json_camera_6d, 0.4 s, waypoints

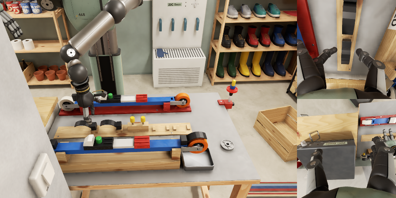R -621 -273 929, 2 81 59, 100 -4 3, 126, tips 0 -75 145, 23 74 147, 0 74 147, -23 74 147. L -265 82 1029, 8 80 59, 3 59 -81, 49, tips 0 35 145, 23 -103 129, 0 -32 147, -23 -100 131. Base. Camera 768, -2 -81 -59
{"right": {"position": [-0.621, -0.273, 0.929], "rotation": [-0.044, -0.590, 0.806, 0.999, -0.039, 0.026], "gripper": 0.126, "thumb": [0.000, -0.075, 0.145], "index": [0.023, 0.074, 0.147], "middle": [0.000, 0.074, 0.147], "ring": [-0.023, 0.074, 0.147]}, "left": {"position": [-0.265, 0.082, 1.029], "rotation": [0.996, -0.081, -0.025, 0.028, 0.593, -0.805], "gripper": 0.049, "thumb": [0.000, 0.035, 0.145], "index": [0.023, -0.103, 0.129], "middle": [0.000, -0.032, 0.147], "ring": [-0.023, -0.100, 0.131]}, "base": [0.000, 0.000, 0.000]}

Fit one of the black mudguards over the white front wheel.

{"right": {"position": [-0.621, -0.273, 0.929], "rotation": [-0.044, -0.590, 0.806, 0.999, -0.038, 0.027], "gripper": 0.126, "thumb": [0.000, -0.075, 0.145], "index": [0.023, 0.074, 0.147], "middle": [0.000, 0.074, 0.147], "ring": [-0.023, 0.074, 0.147]}, "left": {"position": [-0.265, 0.122, 1.059], "rotation": [0.997, -0.076, -0.021, 0.029, 0.593, -0.804], "gripper": 0.028, "thumb": [0.000, 0.023, 0.145], "index": [0.023, -0.103, 0.129], "middle": [0.000, -0.021, 0.147], "ring": [-0.023, -0.102, 0.129]}, "base": [0.000, 0.000, 0.000]}
